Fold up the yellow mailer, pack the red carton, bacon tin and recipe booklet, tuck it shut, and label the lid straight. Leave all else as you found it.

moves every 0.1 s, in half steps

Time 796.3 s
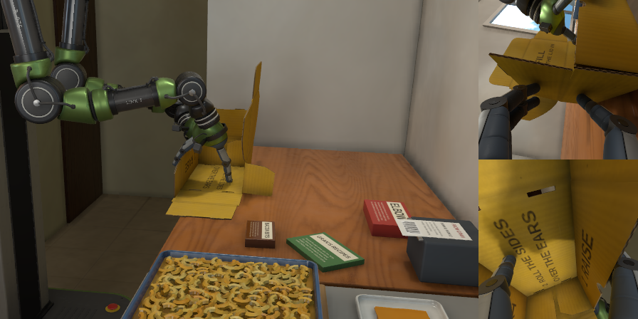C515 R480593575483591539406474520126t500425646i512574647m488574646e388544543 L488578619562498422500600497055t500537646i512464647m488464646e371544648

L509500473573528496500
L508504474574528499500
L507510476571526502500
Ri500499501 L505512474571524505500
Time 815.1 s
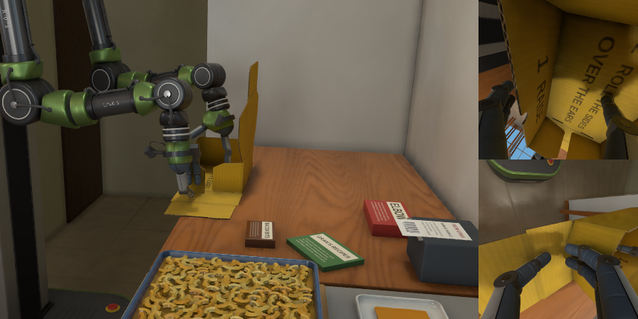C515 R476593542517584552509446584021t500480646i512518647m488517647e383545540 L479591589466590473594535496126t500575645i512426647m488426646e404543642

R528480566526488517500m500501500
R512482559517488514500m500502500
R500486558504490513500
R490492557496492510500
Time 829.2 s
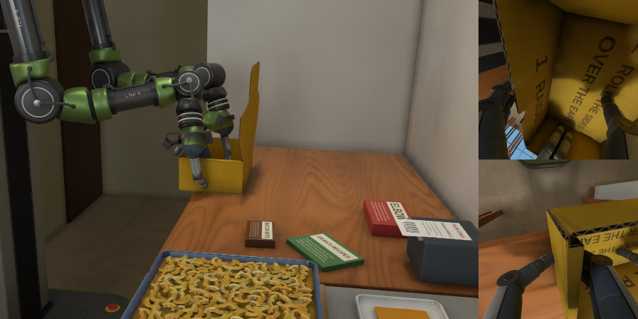C515 R482595555523596516512481597004t500488643i512508645m488508645e388544544 L478591589466590473594535496126t500576645i512426647m488426646e404543642

R500518506480500503500 Lt500495502
hold
Rt500520490i500490495 Lt500494502
hold
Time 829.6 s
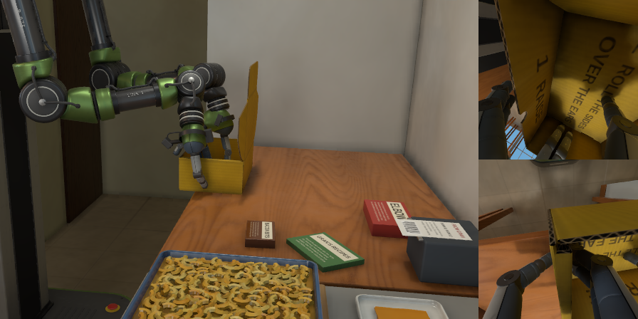C515 R482595555523597507512490599003t500488643i512508645m488508644e389544545 L478591589466590473594535496126t500576645i512426647m488426646e404543642

Lt500494502
R500514503
R500508503 L493508502
R499502501500500500500 L493494502t500493503
L490470504
R499502501 L490442507
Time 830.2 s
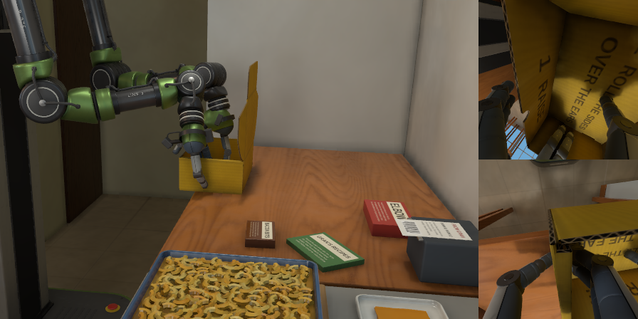C515 R482595555523597508512489599003t500488642i512509644m488509644e388544545 L477590589463589474593538496126t500572647i512426647m488426646e405543642

L493420510t500500501
R497502500 L493414510t500504498
R501502499 L493416510t500505498
R510502498 L493416510
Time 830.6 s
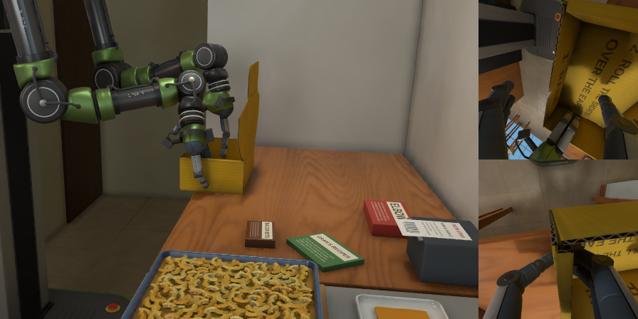C515 R482595555523597508512489599004t500488642i512509645m488509644e389544545 L477578590461588473592539496126t500573647i512426647m488426646e407543641

R523502497 L493416513
R535502495 L493420513
R547502495500498500500 L494436509
R554502493 L494456506
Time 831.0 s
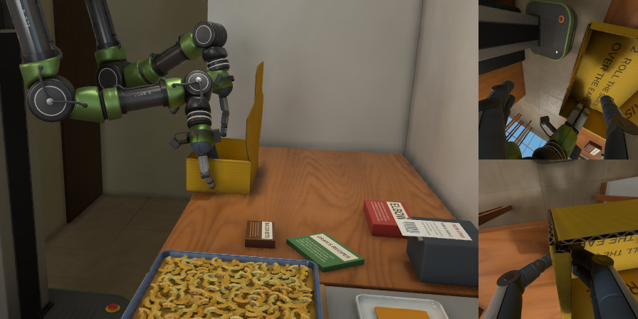C515 R487595554523597508512489599004t500488642i512509645m488509644e393543546 L476563592461588473592540496126t500575646i512426647m488426646e410542640

R559502493 L497476503
R561502492
R562502493500498500500
R559502493
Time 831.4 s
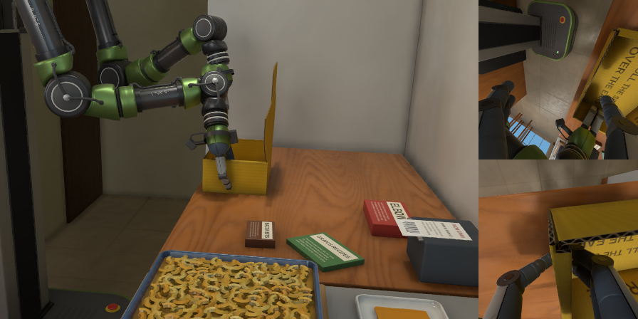C515 R497595553523597508511489599004t500488642i512509645m488509644e403541547 L475559593461588473592540496126t500575646i512426647m488426646e411541640

R551502494
R541502495
R528502497
R518502498
